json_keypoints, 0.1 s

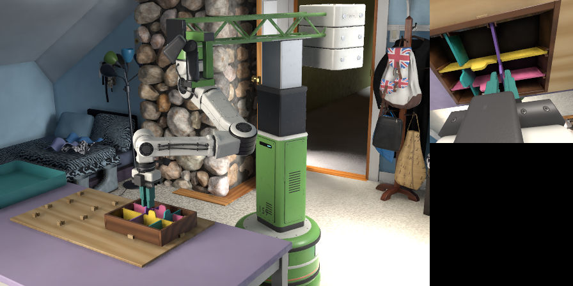R 641 205 832, 0 0 -100, 41 -91 0, 15. Base. Camera 1306 1829 1526, -48 -83 -27, -86 51 -3
{"arm": {"points": [641.1, 205.3, 952.5, 634.2, 220.9, 832.4, 648.6, 188.7, 832.6]}, "base": [0.0, 0.0, 0.000]}

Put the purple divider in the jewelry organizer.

{"arm": {"points": [640.8, 204.5, 997.1, 626.7, 236.1, 877.0, 655.4, 171.9, 877.3]}}
